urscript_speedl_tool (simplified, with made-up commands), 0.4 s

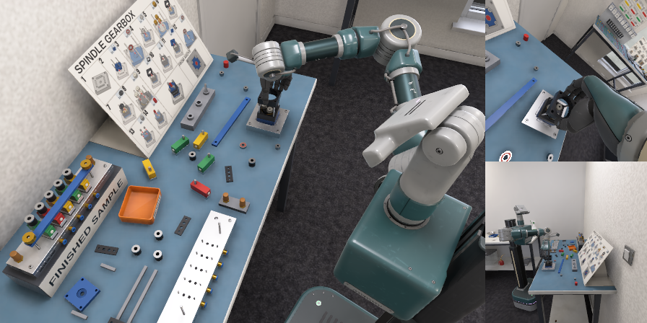R 82 794 873, -1 100 -3, 33 3 94, 51, tips 15 13 124, 21 79 125, 4 79 125, -13 81 121, -28 75 109. Base. Camera 915, 0 79 61, 100 0 0

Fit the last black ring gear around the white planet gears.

speedl(in_tool([0.001, 0.002, 0.018, 0.00, 0.00, 0.00]), a=5)
rq_move(160)
set_thumb([0.000, 0.000, 0.000])
set_index([0.000, 0.000, 0.000])
set_middle([0.000, 0.000, 0.000])
set_ring([0.000, 0.000, 0.000])
set_little([0.000, 0.000, 0.000])
set_base([0.000, 0.000, 0.000])
